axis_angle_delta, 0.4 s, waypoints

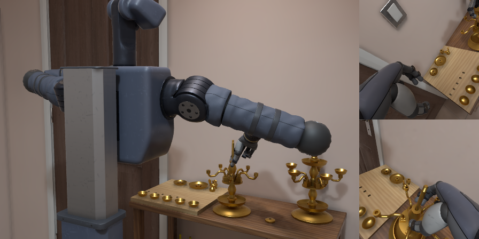R 473 -205 201, -6 41 -91, 97 24 5, 40, tips 15 19 125, 24 74 125, 6 74 125, -10 41 63, -22 40 57. L 460 220 343, 0 0 -100, -86 50 0, 47, tips 15 -16 124, 24 -78 126, 7 -77 125, -10 -40 66, -22 -39 59. Base. Camera -876 -654 529, 89 45 -12, 45 -89 0

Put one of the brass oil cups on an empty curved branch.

right position: 3.8 -1.5 2.1; rotation: -0.86 -0.11 0.49 4.3; gripper: 4.3; thumb: 0.0 -0.2 0.0; index: 0.0 0.2 0.0; middle: 0.0 0.2 0.0; ring: 0.0 0.0 0.2; little: 0.1 0.0 0.2
left position: 0.0 0.0 0.0; gripper: 4.7; index: 0.0 0.0 0.0; middle: 0.0 0.0 0.0; ring: 0.0 0.0 -0.1; little: 0.0 0.0 0.0
base: 0.0 0.0 0.0
